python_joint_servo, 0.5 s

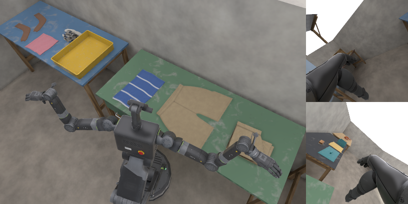R joints 147 105 -61 83 -6 -98 17, 8 -844 1154, -18 -46 -87, -31 -82 49, 96, tips 15 -12 123, 21 106 124, 4 106 125, -13 107 122, -28 104 102. L joints 149 109 -63 94 8 -103 13, 45 810 1138, -8 46 -89, 9 -88 -46, 96, tips 15 12 123, 21 -106 124, 4 -106 125, -13 -107 122, -28 -104 102. Torso joints 173. Base. Camera -533 -391 2458, 51 22 -83, 31 -95 -6
right.servo_j([2.571, 1.831, -1.059, 1.453, -0.107, -1.717, 0.302])
right.gripper.move(0.096)
right.move_thumb(0.015, -0.012, 0.123)
right.move_index(0.021, 0.106, 0.124)
right.move_middle(0.004, 0.106, 0.125)
right.move_ring(-0.013, 0.107, 0.122)
right.move_little(-0.028, 0.104, 0.102)
left.servo_j([2.596, 1.909, -1.091, 1.636, 0.142, -1.798, 0.225])
left.gripper.move(0.096)
left.move_thumb(0.015, 0.012, 0.123)
left.move_index(0.021, -0.106, 0.124)
left.move_middle(0.004, -0.106, 0.125)
left.move_ring(-0.013, -0.107, 0.122)
left.move_little(-0.028, -0.104, 0.102)
torso.move(0.173)
base.move(0.000, 0.000, 0.000)

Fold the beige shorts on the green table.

right.servo_j([2.576, 1.791, -1.033, 1.421, -0.102, -1.765, 0.277])
left.servo_j([2.541, 1.931, -1.042, 1.723, 0.474, -1.912, 0.190])
torso.move(0.172)
